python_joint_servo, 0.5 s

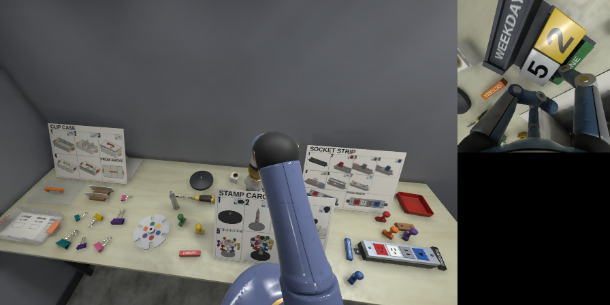R joints -22 48 -13 100 20 28 156, 554 107 54, 11 2 -99, -93 -35 -11, 51, tips 0 28 102, 31 19 146, -31 18 146. Torso joints 591. Base. Camera 22 161 821, 72 8 -68, 11 -99 0
arm.servo_j([-0.389, 0.835, -0.230, 1.742, 0.342, 0.494, 2.727])
arm.gripper.move(0.051)
arm.move_thumb(0.000, 0.028, 0.102)
arm.move_index(0.031, 0.019, 0.146)
arm.move_middle(-0.031, 0.018, 0.146)
torso.move(0.591)
base.move(0.000, 0.000, 0.000)

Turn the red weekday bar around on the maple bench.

arm.servo_j([-0.387, 0.790, -0.229, 1.810, 0.345, 0.469, 2.711])
arm.gripper.move(0.050)
arm.move_index(0.030, 0.018, 0.147)
